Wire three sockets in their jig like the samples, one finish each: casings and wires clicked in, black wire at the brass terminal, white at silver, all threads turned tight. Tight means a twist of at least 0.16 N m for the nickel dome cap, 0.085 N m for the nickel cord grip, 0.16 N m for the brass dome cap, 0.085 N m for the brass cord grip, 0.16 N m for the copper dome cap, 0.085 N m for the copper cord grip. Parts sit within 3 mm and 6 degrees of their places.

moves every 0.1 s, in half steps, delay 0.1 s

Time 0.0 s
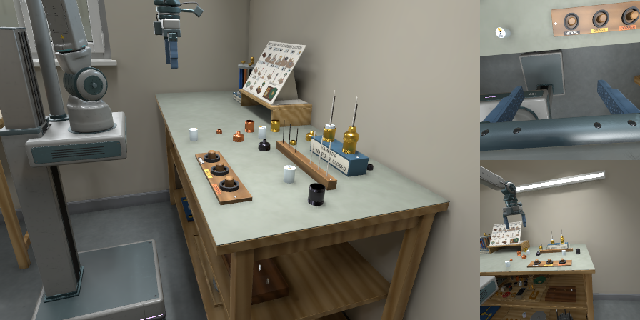C523 R450529499500600500532500405110e364454509

hold
R508500523
R521500559
R530500588
R531500596
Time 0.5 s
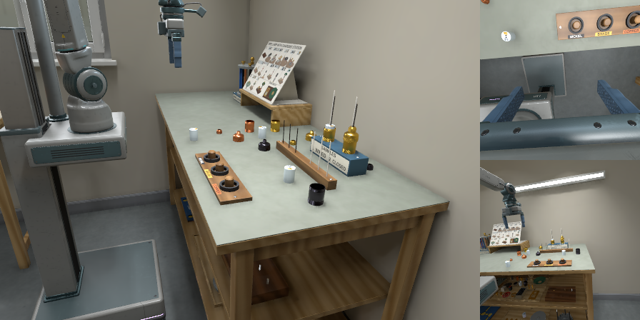C523 R453529506500600500532500405110e366454511

R524500583
R515500565
R510500562
R510498575
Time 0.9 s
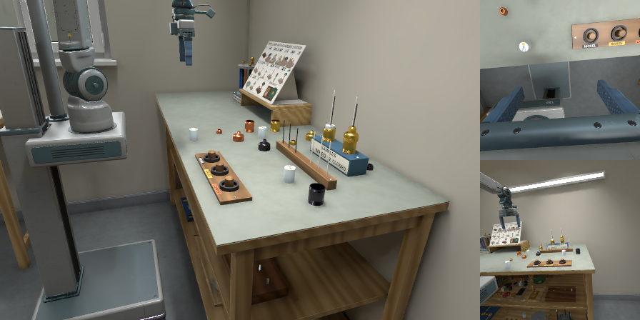C523 R458529522500600500531500405110e371453518

R509500577
R505500562
R499500565
R495500586
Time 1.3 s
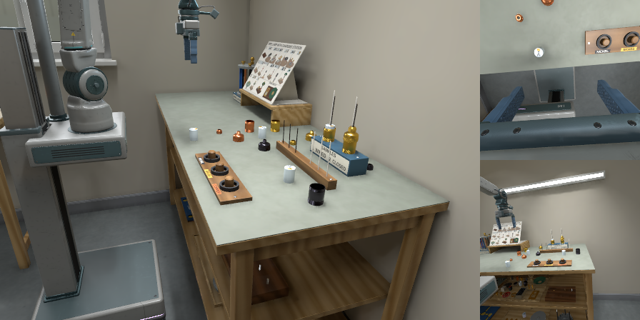C523 R460529536500600500531500405110e374453522

R494500601
R492500596
R491500563
R494500528
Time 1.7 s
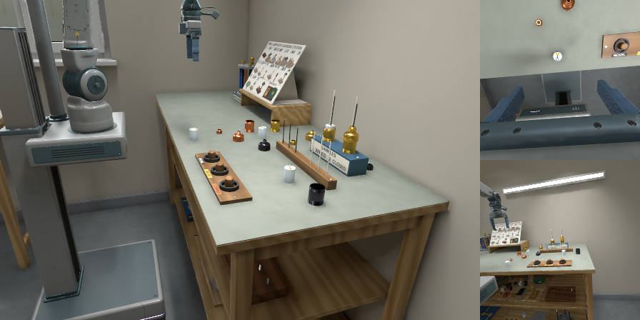C523 R459529555500600499531500405110e377453527

hold
hold
hold
B499500500
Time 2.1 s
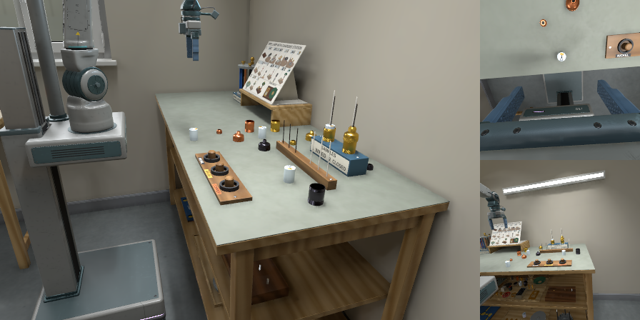C523 R459529557500600500532500405110e377453528

B490500500
B474500500
R496498498 B457500500
B447500500
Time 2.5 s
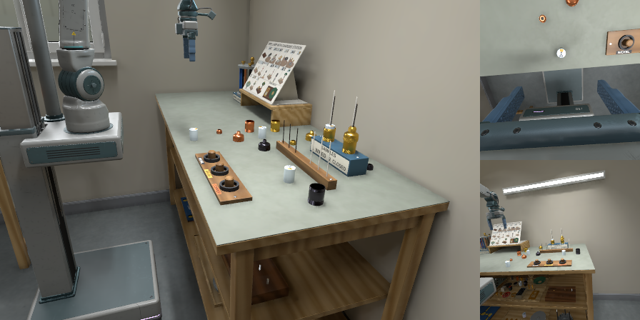C523 R454529555499600500531500405110e373453527

B444500500
B448500500
B459500500
B475500500
